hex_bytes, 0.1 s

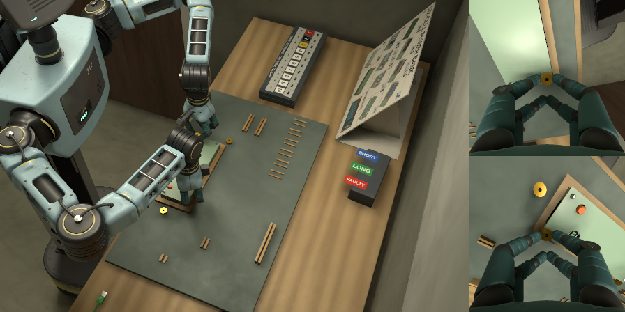R -116 1137 722, 0 100 0, -19 0 98, 14, tips 17 -15 130, 19 15 131, -19 5 128, -19 -6 128. L -100 1138 949, 0 100 1, -81 -1 59, 14, tips 20 15 131, 19 -15 131, -19 -6 128, -19 5 128. Base. Camera 1199, 0 80 60, 100 0 0

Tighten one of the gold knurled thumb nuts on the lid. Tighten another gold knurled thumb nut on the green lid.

800800800800800800D2E7FE7E180280081D80380081A8048007E6804800800800800800800D3080281D8038007E18018007E0803800821804800800800
